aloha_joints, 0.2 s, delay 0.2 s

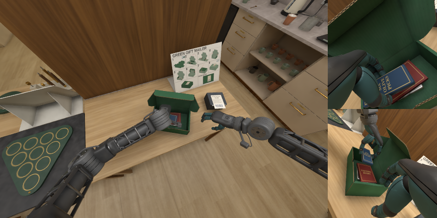R joints 51 84 -71 123 94 -26 -23, 455 -246 942, 15 20 -97, 62 75 25, 55, tips 15 12 125, 24 82 125, 7 82 126, -10 40 66. L joints 40 17 -59 105 13 -87 53, 518 -18 901, 2 -1 -100, -99 15 -2, 45, tips 15 -17 124, 23 -76 125, 6 -78 125, -10 -42 56. Torso joints 356. Base. Head 0 60. Camera 227 0 1504, 50 0 -87, 0 -100 0
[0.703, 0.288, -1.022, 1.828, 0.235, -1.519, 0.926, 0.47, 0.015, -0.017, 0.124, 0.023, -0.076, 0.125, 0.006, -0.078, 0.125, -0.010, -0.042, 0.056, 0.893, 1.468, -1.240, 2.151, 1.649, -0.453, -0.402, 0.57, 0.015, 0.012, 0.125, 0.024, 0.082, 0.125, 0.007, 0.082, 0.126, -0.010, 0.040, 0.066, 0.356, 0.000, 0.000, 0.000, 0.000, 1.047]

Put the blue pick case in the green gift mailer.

[0.711, 0.215, -1.071, 1.663, 0.194, -1.415, 0.948, 0.31, 0.016, -0.037, 0.120, 0.023, -0.067, 0.124, 0.006, -0.068, 0.123, -0.010, -0.042, 0.056, 0.893, 1.467, -1.240, 2.152, 1.646, -0.452, -0.399, 0.57, 0.015, 0.012, 0.125, 0.024, 0.082, 0.125, 0.007, 0.082, 0.126, -0.010, 0.040, 0.066, 0.357, 0.000, 0.000, 0.000, -0.002, 1.047]
